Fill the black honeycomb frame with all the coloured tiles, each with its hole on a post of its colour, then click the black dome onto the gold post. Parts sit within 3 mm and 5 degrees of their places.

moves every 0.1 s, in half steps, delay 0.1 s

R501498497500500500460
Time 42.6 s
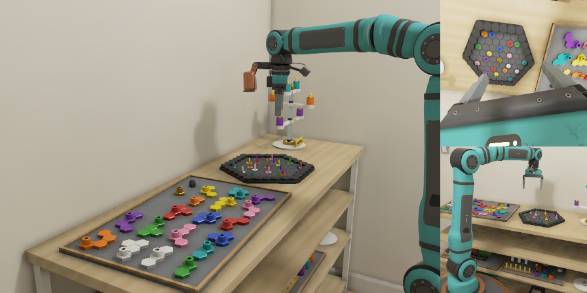C515 R557566614500600500481500402110

R492502492500500500460
R478510485500500500460
R455522472501498502460
R431536456501494502476
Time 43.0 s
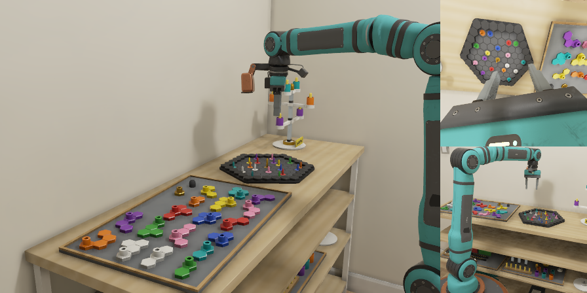C515 R554568613500600500481500402049

R412544444500484500500
R405548441500476500500
R402550440500470500500
R402552440501468502500
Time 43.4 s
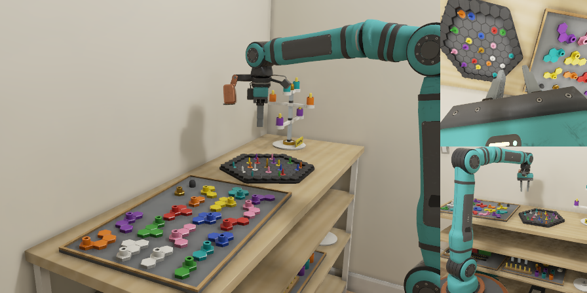C515 R537577603500600500492500400035

R402552440498466501500
R402550440499466503500
R402550440498466501500
R401548438501466502500
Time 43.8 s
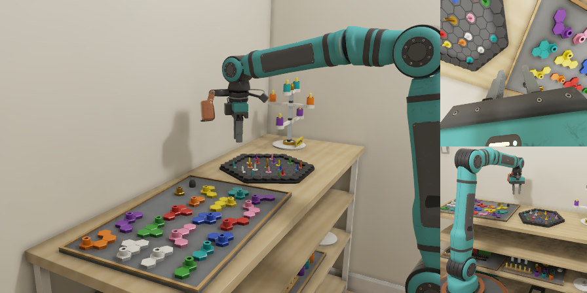C515 R518587592500600500514500401035

R399546439500466500500
R399544439499466503500
R399544439499466503500
R399542439499468503500
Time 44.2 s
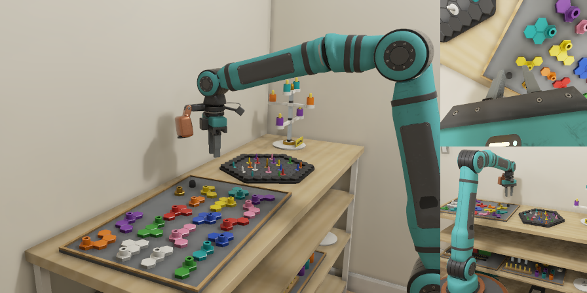C515 R499596581500600500536500407035

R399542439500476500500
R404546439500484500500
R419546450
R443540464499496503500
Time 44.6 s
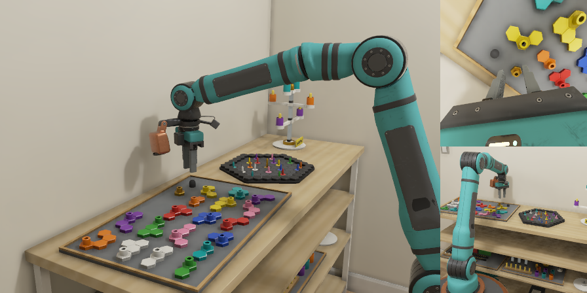C515 R480606570501600500549500413035

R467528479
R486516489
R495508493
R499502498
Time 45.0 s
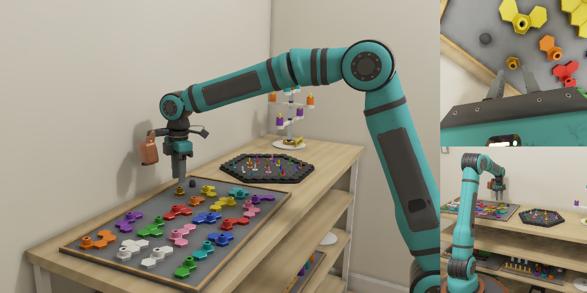C515 R473611566500600500550500414035

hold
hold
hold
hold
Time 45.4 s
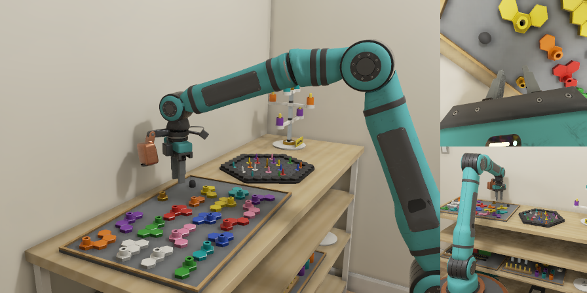C515 R473611566500600500550500414035

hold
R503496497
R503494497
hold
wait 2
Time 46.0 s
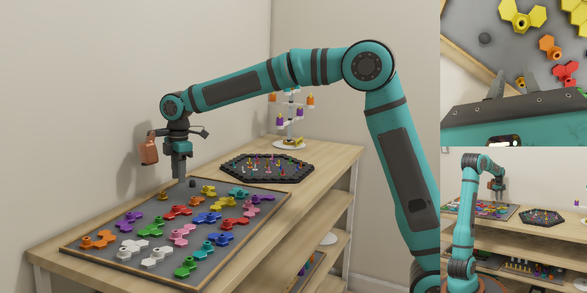C515 R473611566500600500550500414035

R494492492500498500500
R486488482500494500500
R474486474500484500500
R468488471500476500500
R465494469500472500500
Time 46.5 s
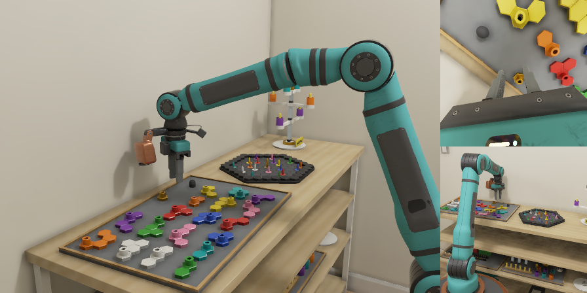C515 R471610563500600500554500416035

R467500469500472500500
R472504475500480500500
R478506479500488500500
R487504486
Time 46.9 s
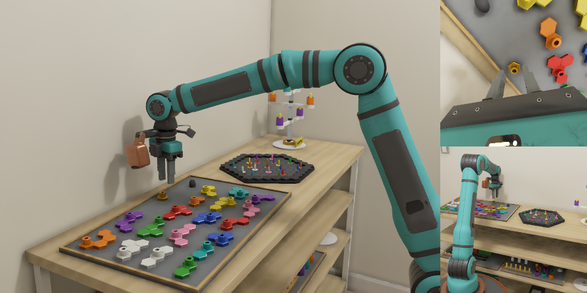C515 R464610558500600500568500426035

R492500491
hold
hold
hold
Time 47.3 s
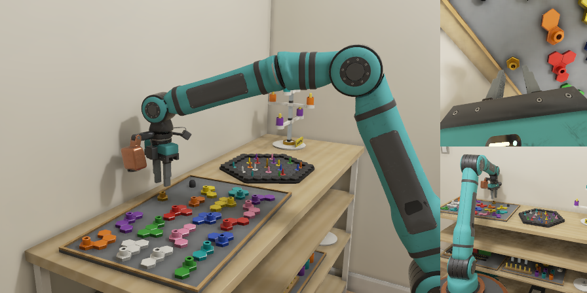C515 R462611556500600500569500428035

R502508499
R503520501
R503532501
R503536501
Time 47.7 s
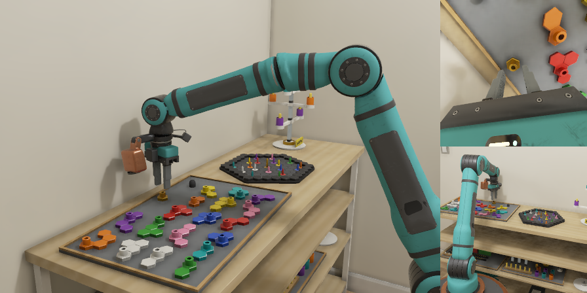C515 R462613556500600500569500428035

R502532499
R502524499
R501514497
R501508497
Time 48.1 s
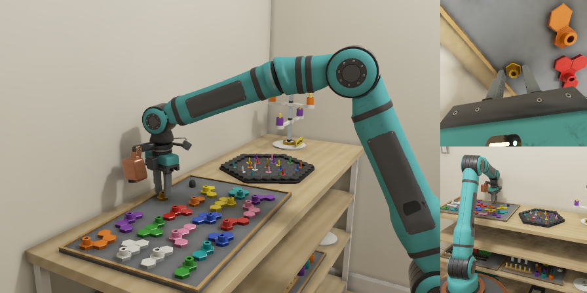C515 R462619556500600500569500428035

R502504499
R502500499
hold
R502496499500500500464
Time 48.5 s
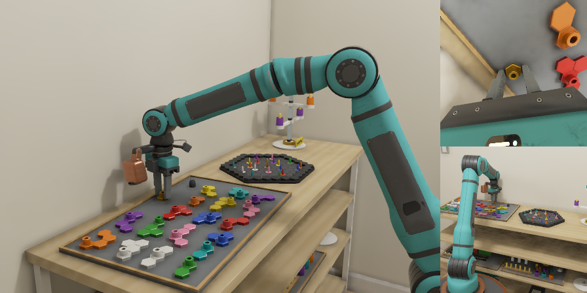C515 R462620556500600500569500428035

hold
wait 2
R501496497
R501490497
R501480497
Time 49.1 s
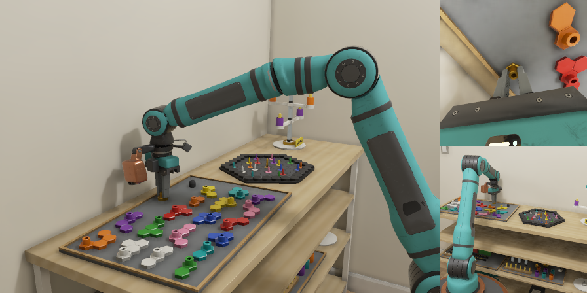C515 R462620556500600500569500428017

R502466499
R500452500
R500448500
R502450499
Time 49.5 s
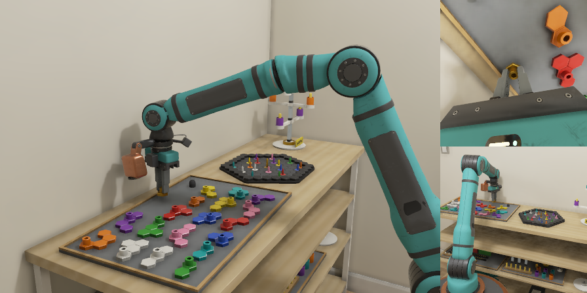C515 R462615556500600500569500428017

R502468499
hold
hold
hold
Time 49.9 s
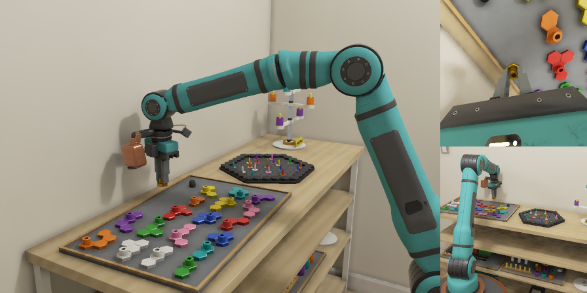C515 R462609556500600500569500428017

hold
R512488508
R526480519
R551476541501500502500
R569478557
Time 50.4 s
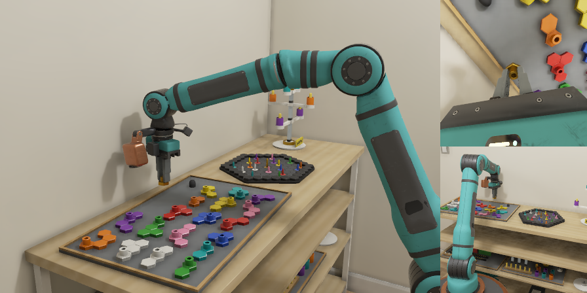C515 R463608558500600500569500428017

R581482571500502500500
R588484577502504499500
R589490579502504499500
R591490578502504499500
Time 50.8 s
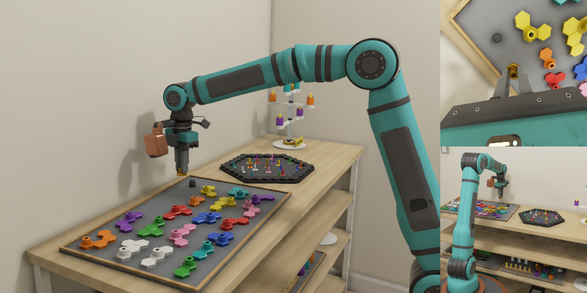C515 R478604571500600500568500427017

R591492578500504500500
R591492578500506500500
R591494578
R589496579501504497500
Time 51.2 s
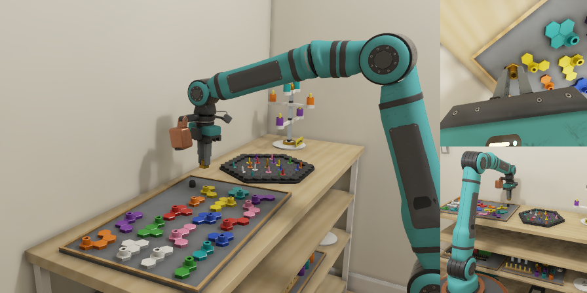C515 R495603586499600499566500425017

R591496578501504497500
R590498576502506499500
R590498576502506499500
R588498577
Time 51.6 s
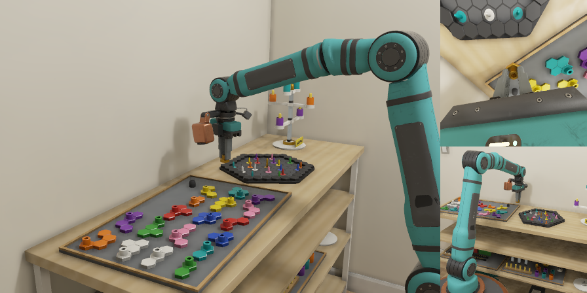C515 R512603601499600499564500423017

R589500579502504499500
R591500578502504499500
R591500578502504499500
R588502577502504499500
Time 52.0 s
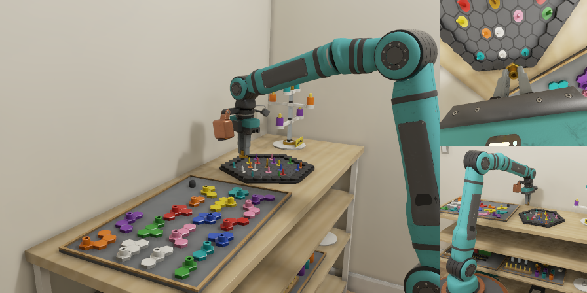C515 R529604617499600500562500421017

R585508574
R581514570
R563518553
R544518535
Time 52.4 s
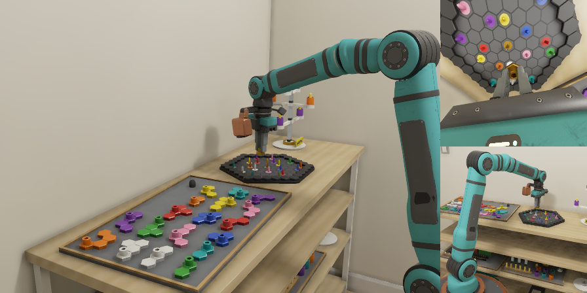C515 R545606631499600500560500420017

R523514518
R511508506500500500500
R503504501
hold
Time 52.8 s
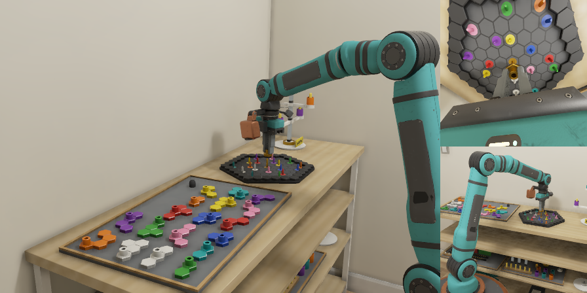C515 R551609636500600500560500420017

hold
hold
R500506500
R498518501
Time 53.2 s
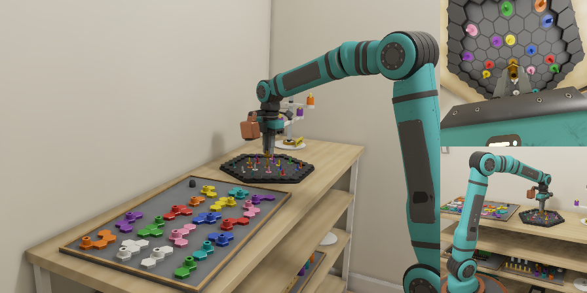C515 R551609636500600500560500420017

R498528501
R499530498
R501528497
R501524497
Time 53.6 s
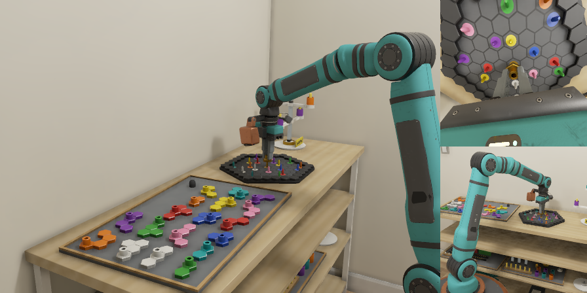C515 R551615637500600500560500420017

R502520499
R502516499
R502512499
R501506497
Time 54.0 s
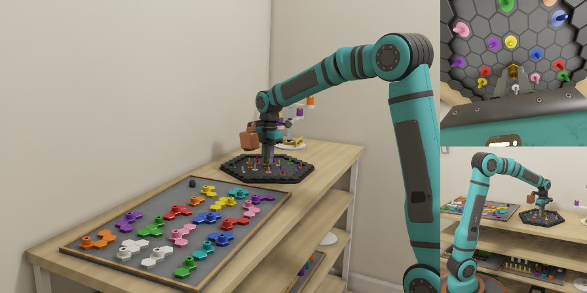C515 R551619637500600500560500420017

R501502497
hold
hold
R501498497500500500510
R501498497500500500508
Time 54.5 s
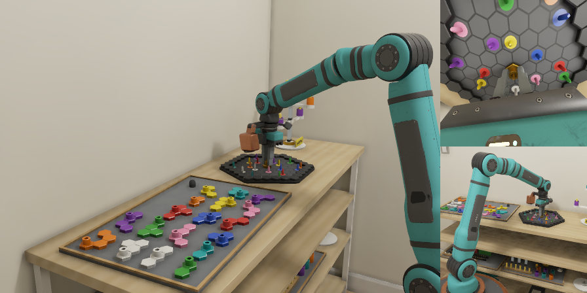C515 R551620637500600500560500420017

hold
R502496499
R502494499
R502480499
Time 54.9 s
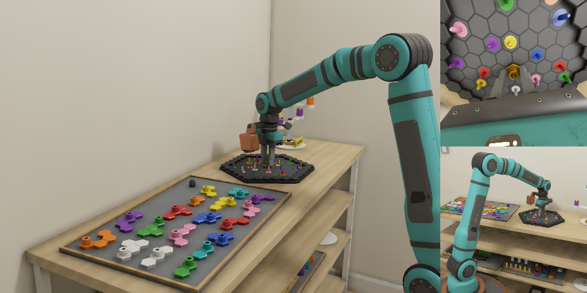C515 R551620637500600500560500420025

R500464496
R497452488
R489450479500500500510
R469454454
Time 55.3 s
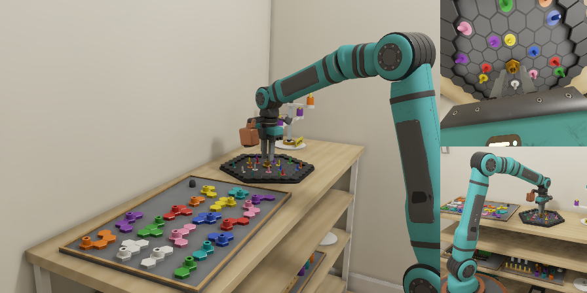C515 R550614636500600500560500420025

R452462429
R439474409
R434484402
R432492399
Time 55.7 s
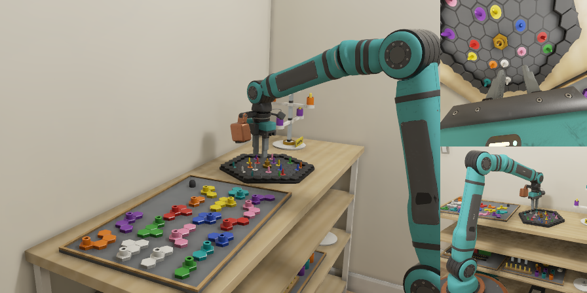C515 R541608622500600500560500420035

R432498399
R432498399
R430500400
R432500399
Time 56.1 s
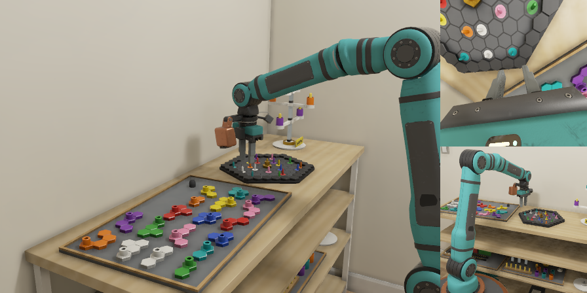C515 R527608604500600500560500420035

R432500399
R433498401
R430498400
R430496400
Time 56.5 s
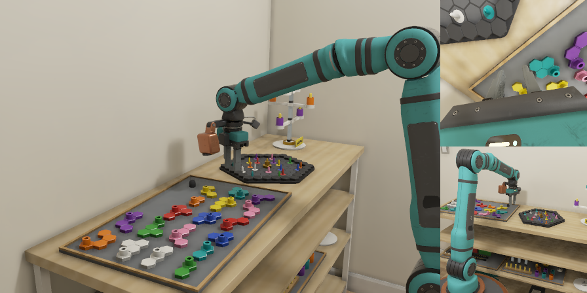C515 R514608585500600500560500420035

R430496400
R432494399
R432494399
R432494399
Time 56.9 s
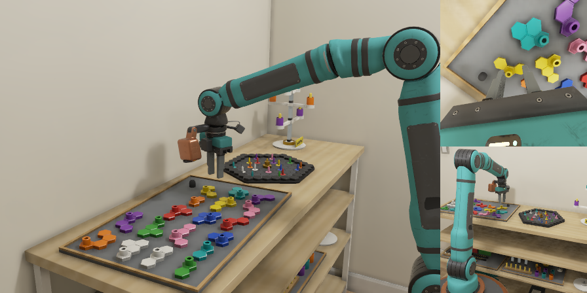C515 R500608566500600500560500420035

R431494401
R431494401
R431496401
R434500402
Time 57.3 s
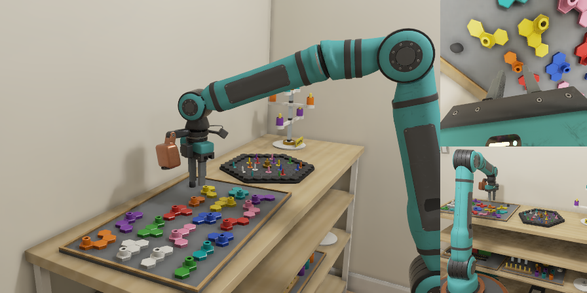C515 R487607547500600500560500420035

R439506409
R451510428
R467512449
R482510473
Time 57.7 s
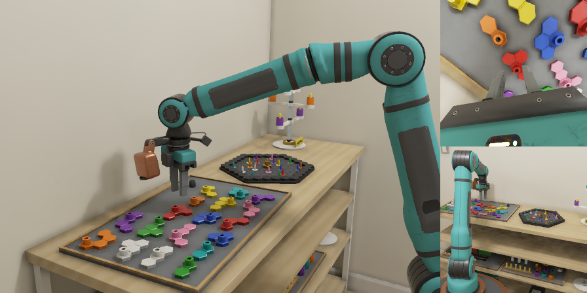C515 R476609531500600500560500420035

R493508488
hold
R502500499
hold
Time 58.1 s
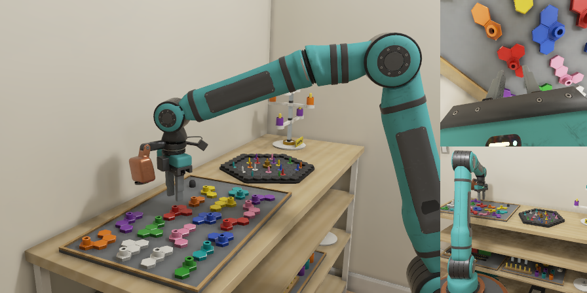C515 R474611529500600500560500420035

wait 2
R501508502
R501520502
R501532502
R501534502
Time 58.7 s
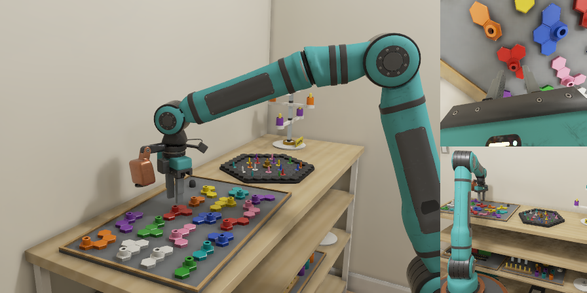C515 R474613529500600500560500420035

R502532499
R502526499
R502516499
R500508500
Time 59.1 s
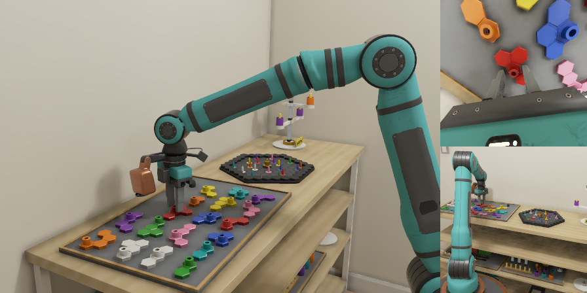C515 R474619529500600500560500420035

R502502499
hold
R502498499500500500464
hold
